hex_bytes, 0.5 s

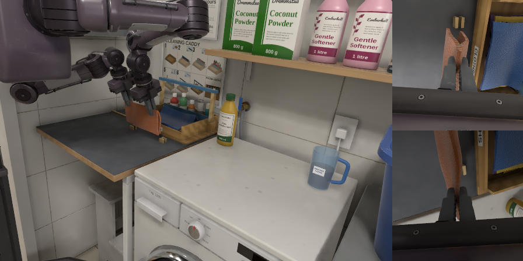R -149 326 1058, 23 94 26, 63 -34 70, 5. L -264 326 1161, 23 94 26, 62 -34 70, 5. Base. Camera 1321, 3 35 94, 100 -8 0

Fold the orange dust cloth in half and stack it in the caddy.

81E88D851800800800F9282088285C800800800FFF800800800
